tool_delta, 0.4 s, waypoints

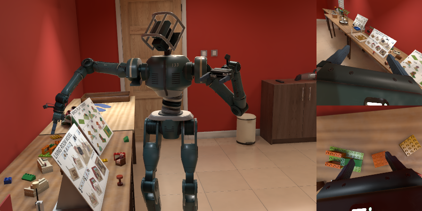R -682 569 1923, -32 94 -7, -23 -1 97, 90. L 259 239 1594, -69 22 -68, -71 -3 71, 110. Base. Camera 672, -1 22 98, 100 4 0

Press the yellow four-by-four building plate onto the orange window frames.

R497568500482500548500 L500500500
